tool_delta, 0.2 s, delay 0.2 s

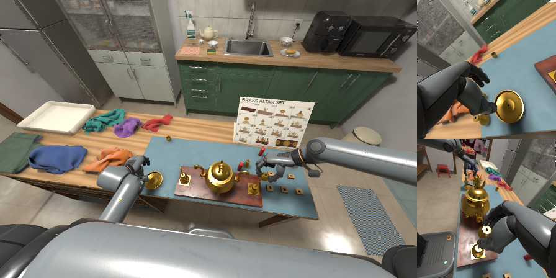R 235 556 229, -23 92 -32, -80 1 60, 31, tips 17 20 123, 25 67 124, 6 67 125, -14 42 56. L -308 630 287, -1 100 5, 11 5 -99, 52, tips 17 -13 124, 27 -81 125, 6 -82 125, -13 -40 67. Base. Camera 770, 0 80 60, 100 0 0

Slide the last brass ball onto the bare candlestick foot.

R499501501500500501485t501516496i499492498m500492497r500500500 L500500500500500500501t500500500i500500500m500500500r500500500
